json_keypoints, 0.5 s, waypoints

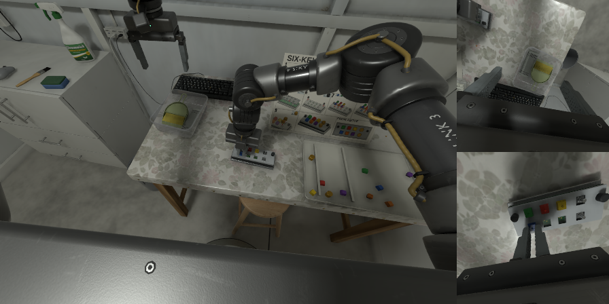R 493 -6 55, 0 0 -100, -17 -99 0, 9. L 588 235 325, 0 0 -100, 0 100 0, 110. Base. Camera 121 7 602, 56 5 -83, 10 -100 0
{"right": {"points": [493.4, -6.0, 174.9, 495.8, 8.7, 54.9, 490.9, -20.3, 54.8]}, "left": {"points": [587.8, 234.9, 445.2, 587.8, 299.8, 325.2, 587.8, 169.8, 325.3]}, "base": [0.0, 0.0, 0.000]}

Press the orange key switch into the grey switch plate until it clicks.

{"right": {"points": [490.9, -14.3, 203.9, 493.4, 0.5, 83.9, 488.4, -28.8, 83.9]}, "left": {"points": [587.8, 234.7, 445.1, 587.8, 299.7, 325.1, 587.8, 169.7, 325.1]}}
